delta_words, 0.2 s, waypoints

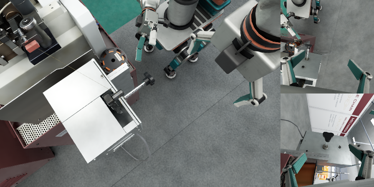R 3 687 339, -10 -5 -99, 37 -93 1, 144. L 163 401 141, 0 100 0, 60 0 -80, 144. Camera 1578, -2 97 24, 100 2 0

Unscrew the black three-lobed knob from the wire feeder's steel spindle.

R left 27 down 13 away 27 tipnear 1 cw 11 tipright 9 open 1 L right 0
